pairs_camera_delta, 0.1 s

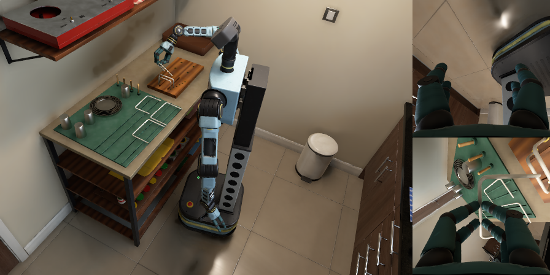R -291 -458 1873, -55 83 8, 68 39 61, 1, tips 18 -9 131, 19 8 131, -19 8 131, -19 -9 130. L 56 495 1829, 22 69 69, -55 -49 67, 112, tips 19 66 131, 19 -66 131, -19 -66 131, -19 66 131. Base. Camera 2128, 10 -69 -72

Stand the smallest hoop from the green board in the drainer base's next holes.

R: position x=+17 y=-19 z=+21 rotation rx=-3.2 ry=-11.6 rz=+1.7 grip=-1 thumb thumb_x=+0 thumb_y=+9 thumb_z=-4 index index_x=+0 index_y=-16 index_z=-8 middle middle_x=+0 middle_y=-16 middle_z=-8 ring ring_x=+0 ring_y=+17 ring_z=-8 | L: position x=+0 y=+0 z=+0 | base forward=+0 left=+0 turn_left=+0.0
